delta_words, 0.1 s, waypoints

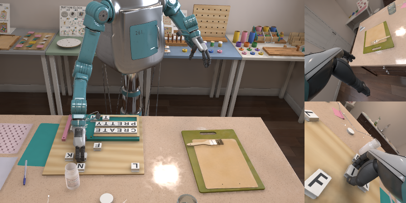R -274 935 976, 0 100 0, 5 0 -100, 35, tips 15 22 124, 21 71 126, 4 72 125. L 291 670 1473, 0 100 0, -67 0 74, 96, tips 15 12 123, 21 -106 124, 4 -106 125. Base. Camera 960, 3 54 84, 100 -5 0

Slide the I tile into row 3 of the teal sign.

R up 2 tipaway 0 close 16t500504499i500496499m500499500 L right 0 B500500500
